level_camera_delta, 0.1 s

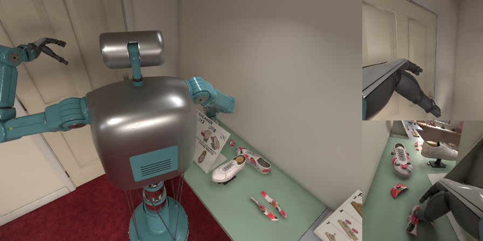R 305 992 989, 42 90 15, -3 18 -98, 12, tips 15 28 124, 15 65 125, 6 44 74. L -535 349 872, 61 59 53, 33 41 -85, 96, tips 15 12 123, 21 -106 124, 4 -106 125. Base. Camera 1038, 1 65 76, 100 -2 0

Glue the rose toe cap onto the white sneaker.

R499509501500500500501t500500500i500500500m499500500 L500500500 B500500500
